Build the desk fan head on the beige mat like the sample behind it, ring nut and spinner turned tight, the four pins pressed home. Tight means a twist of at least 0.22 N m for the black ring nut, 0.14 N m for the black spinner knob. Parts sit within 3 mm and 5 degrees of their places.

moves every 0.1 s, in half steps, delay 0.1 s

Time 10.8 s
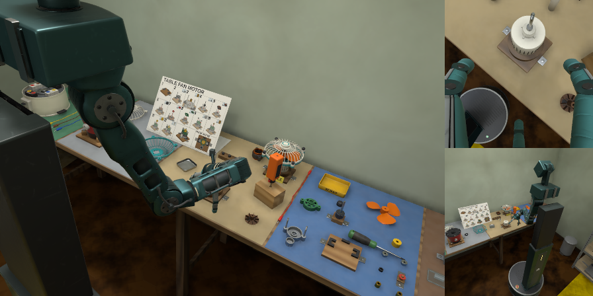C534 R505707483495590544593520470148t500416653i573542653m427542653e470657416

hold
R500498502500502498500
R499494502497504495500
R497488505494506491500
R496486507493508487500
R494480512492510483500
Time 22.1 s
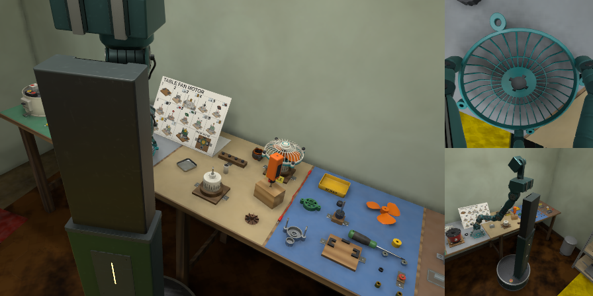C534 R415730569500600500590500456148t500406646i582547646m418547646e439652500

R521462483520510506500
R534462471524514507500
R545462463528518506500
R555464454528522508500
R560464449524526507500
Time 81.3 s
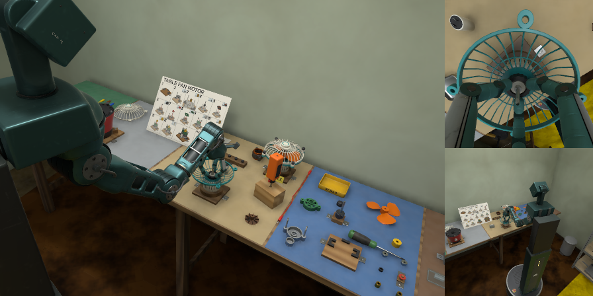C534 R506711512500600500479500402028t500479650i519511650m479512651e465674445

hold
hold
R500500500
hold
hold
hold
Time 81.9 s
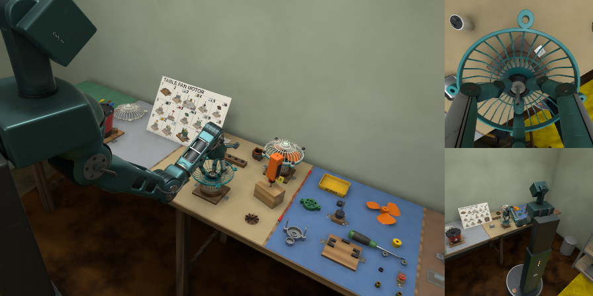C534 R506711512500600500479500402028t500479650i519511650m479512651e464675445

R500504502500502500500t500512494i482489490
R500508502500506500500t500507496i487493493m514492492
R500510502500506500500t500497500i499500499m502499498
Rt500488502i509505502m493504501
Rt500487503i511507503m491505502
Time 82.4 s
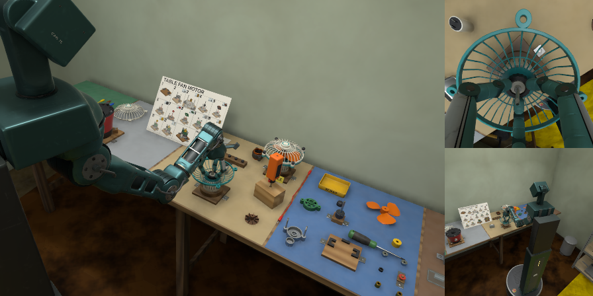C534 R505711512500600500477500403029t500478650i519511650m479512650e464675445

R500508502498502500500t500485504i513507503m489506503
R500504502t500495501i505503501m492505502
Rt500499500m498501501
R498498499500494500500t500502500m501499500
R500498498500456500500t500501500
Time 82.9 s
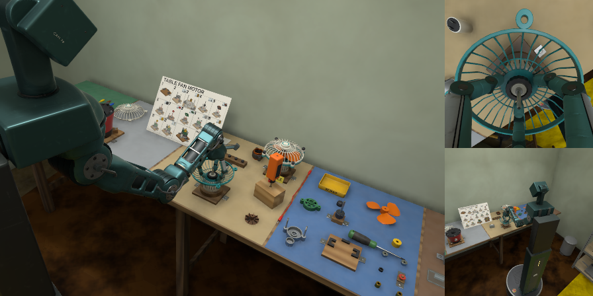C534 R506712513500600500476500403055t500464653i530518653m469518653e464675445

R502500500500412500500t500503500i497498500m503498500
R502500501500390500500t500506500i495497500m505497500
R500500502500392502500i495497500m505497500
R500498500502428501500t500506500i495497500m505497500
R500498500502474501500t500503499i498499499m502499499
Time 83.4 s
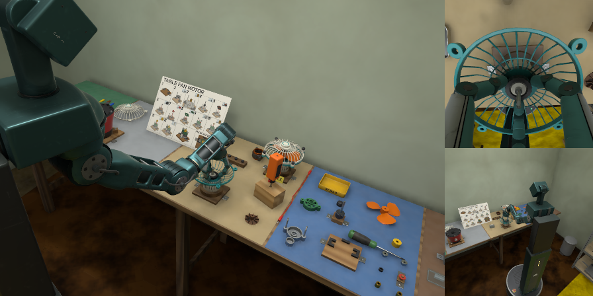C534 R505712513500600499551499414043t500471653i526515653m474515653e471667448

R500500498500536500500t500506498i493496497m508495497
R501502498498588500500t500510496i487492494m514492494
R502502500500612500500t500514495i484490493m518490492
R502500500500610498500t500515494i482490492
R498504500500572500500t500515494i483490492m517490492
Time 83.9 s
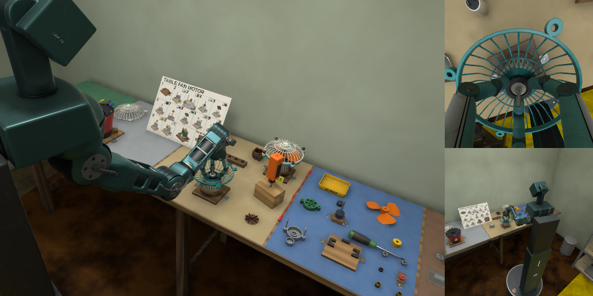C534 R506711513500600500500500400031t500477651i520512651m479512651e468672446

R499508502502530500500t500508497i487493494m515492493
Rt500509496i486492493m515491492
Rt500510495i485491492m516491491
R503502503500500500500t500511495i484491492m517490491
hold
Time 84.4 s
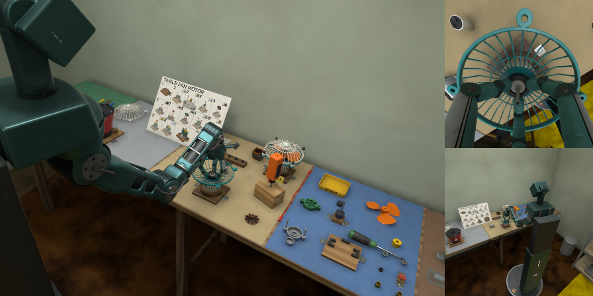C534 R505711512500600501478501402028t500479651i519511650m480512651e464675445

Rt500512494i483490491
hold
R500500502500500500500
hold
hold
hold
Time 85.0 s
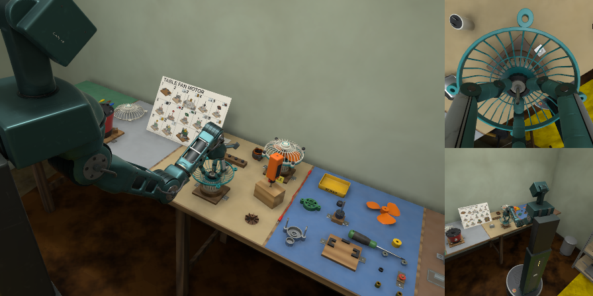C534 R505711512500600500479500402028t500479651i519511650m480511651e464675445

R500500500500500500500
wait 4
R500506502500502500500t500510495i485491492m516491491
R500510502500504498500t500502498i494496497m507496496
R501510504500506498500t500492501i505503501m495503500
Rt500488502i510506502m490506502
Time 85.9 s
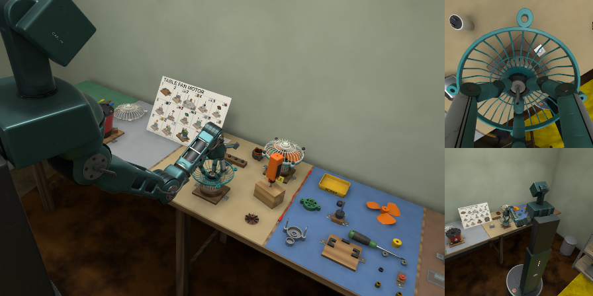C534 R505711512500600500478500402028t500478650i519511650m480512651e464675445

Rt500486503i512507503m489506503
Rm489506503
Rt500498501i503502501m496502501
Rt500501500m501500500
Ri499500500
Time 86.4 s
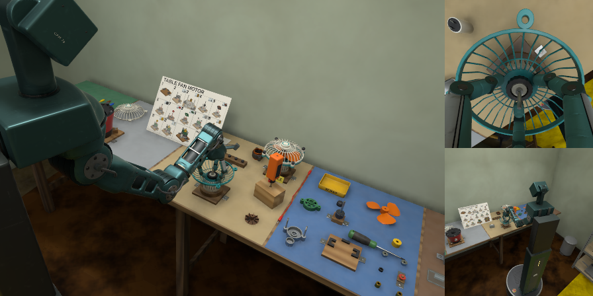C534 R506712513500600500476500403055t500464653i530517653m468518653e464675445

hold
R500496500
R500482500e500482500
R500464500e502462500
R500452500e502450501
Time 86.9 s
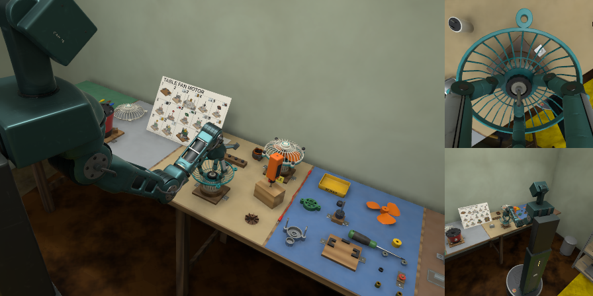C534 R505711513500600500476500403052t500466653i530517653m470517653e464674445

R500452498e502452500
R500458500e500456500
R500474500e500470500
hold
hold
